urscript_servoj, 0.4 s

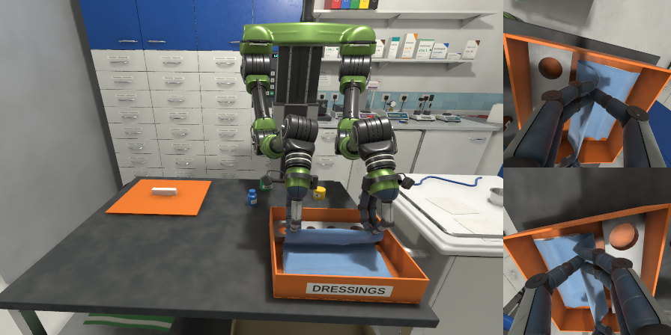R joints -12 37 81 -13 -74 -163, 737 -112 966, 9 0 -100, -99 11 -9, 0, tips 0 -13 143, 12 -3 144, -12 -2 144. L joints -15 38 79 -15 -74 -160, 738 81 966, 10 0 -100, 99 11 10, 0, tips 0 12 142, 12 2 144, -12 3 144. Torso joints 592. Base. Camera 1203 -208 1318, -92 -2 -39, -3 100 1
servoj([-0.2050, 0.6443, 1.4120, -0.2238, -1.2946, -2.8513]) # right
rq_move(255) # right
set_thumb([0.000, -0.013, 0.143]) # right
set_index([0.012, -0.003, 0.144]) # right
set_middle([-0.012, -0.002, 0.144]) # right
servoj([-0.2547, 0.6607, 1.3813, -0.2605, -1.2847, -2.7945]) # left
rq_move(255) # left
set_thumb([0.000, 0.012, 0.142]) # left
set_index([0.012, 0.002, 0.144]) # left
set_middle([-0.012, 0.003, 0.144]) # left
set_torso([0.592])
set_base([0.000, 0.000, 0.0000])

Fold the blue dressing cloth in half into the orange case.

servoj([-0.1836, 0.7936, 1.0609, -0.2262, -1.0708, -2.8284]) # right
set_thumb([0.000, 0.011, 0.130]) # right
set_index([0.012, -0.020, 0.133]) # right
set_middle([-0.012, -0.019, 0.133]) # right
servoj([-0.2301, 0.8162, 1.0164, -0.2672, -1.0488, -2.7625]) # left
set_thumb([0.000, -0.009, 0.131]) # left
set_index([0.012, 0.019, 0.134]) # left
set_middle([-0.012, 0.020, 0.133]) # left
set_base([0.000, 0.000, 0.0004])
